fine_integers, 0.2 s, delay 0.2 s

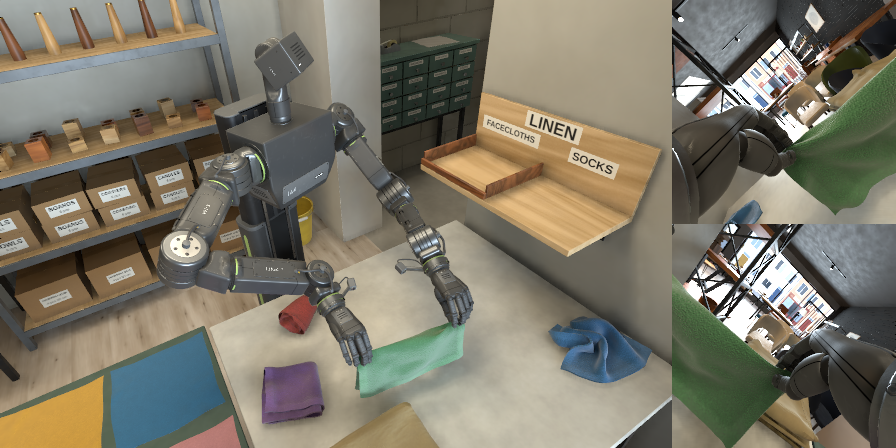R 569 -299 162, 47 -15 -87, 83 -27 49, 3, tips 14 36 103, 18 50 106, 3 51 105, -11 45 102, -23 46 92. L 670 -93 160, 42 -24 -87, -76 43 -49, 5, tips 14 -36 103, 18 -53 105, 3 -53 105, -11 -48 102, -23 -50 92. Base. Camera 921 -705 907, -57 58 -58, 75 66 -8
56947,-29928,16155,21810,15800,4167,263,1405,3557,10265,1785,5026,10590,343,5133,10533,-1064,4454,10208,-2339,4632,9198,67000,-9333,16048,-14204,24335,-6335,483,1403,-3551,10258,1783,-5300,10522,328,-5287,10495,-1066,-4789,10227,-2321,-4953,9159,0,0,0

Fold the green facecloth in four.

56944,-29931,16161,21807,15798,4170,0,1392,4363,9961,1705,4170,10283,365,4671,10341,-1061,4463,10200,-2333,4626,9199,67022,-9371,16072,-14196,24332,-6345,0,1402,-4240,10009,1724,-4642,10354,349,-5048,10427,-1064,-4825,10218,-2318,-4949,9160,4,-2,0
